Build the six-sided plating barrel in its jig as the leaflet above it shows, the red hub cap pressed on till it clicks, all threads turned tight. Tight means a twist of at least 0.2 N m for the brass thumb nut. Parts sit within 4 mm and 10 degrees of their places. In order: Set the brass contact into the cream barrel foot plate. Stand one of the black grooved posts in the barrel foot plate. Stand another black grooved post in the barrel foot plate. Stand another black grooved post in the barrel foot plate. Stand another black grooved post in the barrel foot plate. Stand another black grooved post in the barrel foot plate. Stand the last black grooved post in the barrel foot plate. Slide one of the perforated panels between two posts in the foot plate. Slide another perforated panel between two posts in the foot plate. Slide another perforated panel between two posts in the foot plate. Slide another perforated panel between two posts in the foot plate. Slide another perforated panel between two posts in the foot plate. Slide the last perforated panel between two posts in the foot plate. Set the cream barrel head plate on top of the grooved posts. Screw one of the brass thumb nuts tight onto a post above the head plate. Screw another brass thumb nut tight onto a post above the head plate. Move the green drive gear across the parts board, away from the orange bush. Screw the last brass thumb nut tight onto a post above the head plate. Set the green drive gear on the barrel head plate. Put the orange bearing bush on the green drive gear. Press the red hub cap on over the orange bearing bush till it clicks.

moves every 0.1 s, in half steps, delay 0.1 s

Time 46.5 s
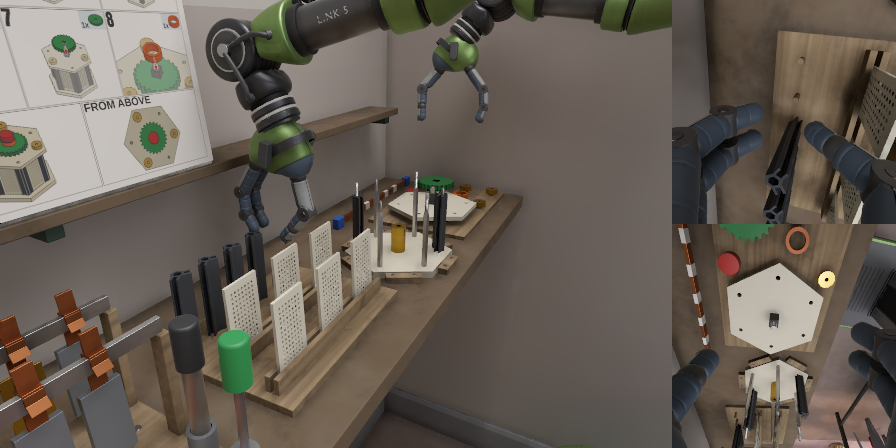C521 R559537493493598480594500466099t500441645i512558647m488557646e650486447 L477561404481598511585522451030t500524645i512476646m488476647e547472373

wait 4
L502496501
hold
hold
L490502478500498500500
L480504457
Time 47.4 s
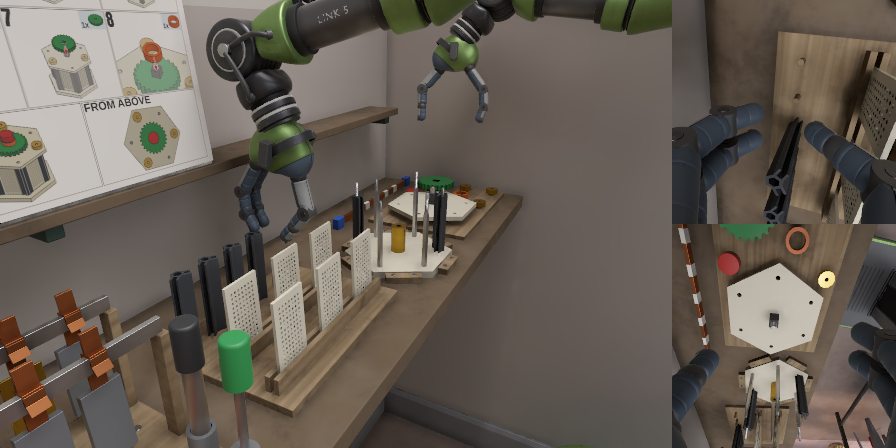C521 R559537493493598480594500466099t500441645i512558647m488557646e650486447 L476562403481598511585522451030t500524645i512476646m488476647e546472373

L471506444
L474506451
L483504466
hold
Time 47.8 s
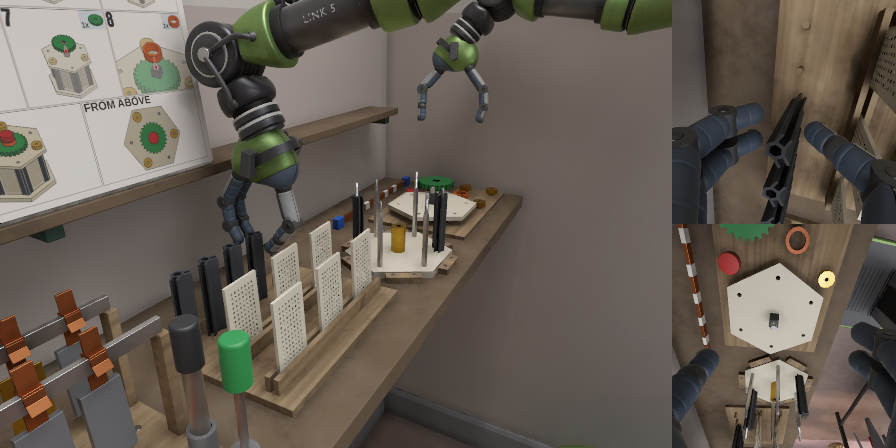C521 R559537493493598480594500466099t500441645i512558647m488557646e650486447 L472563395481598511585522452030t500524645i512476646m488476647e543471371

hold
hold
hold
hold
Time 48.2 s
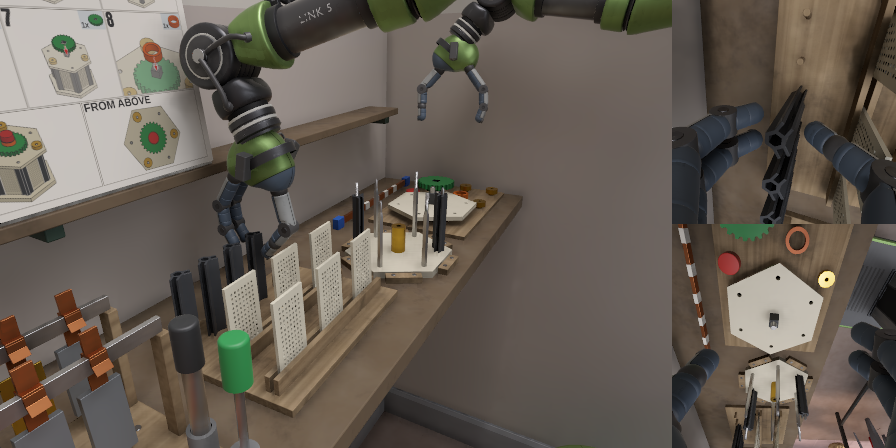C521 R559537493493598480594500466099t500441645i512558647m488557646e650486447 L471563394481598511585522452030t500524645i512476646m488476647e542470370

Lt500496500i500504500m500505500
hold
Li500504500m500505500
Lt500496500i500504500m500505500
Lt500496500i500504500m500505500
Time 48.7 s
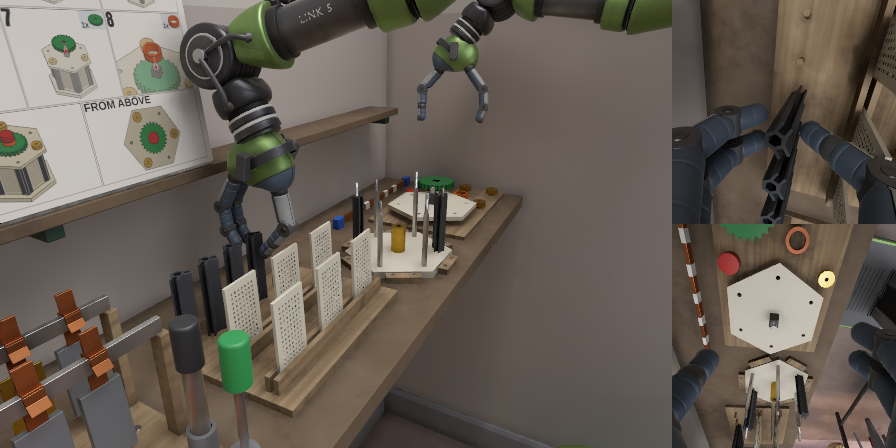C521 R559537493493598480594500466099t500441645i512558647m488557646e650486447 L471563394481598511585522452023t500521645i512480646m488481647e542470370

Li500504501m500505500
Lt500496501i500504501m500505500
Lt500496501i500505500m500505500
Lt500496501i500506500m500505500
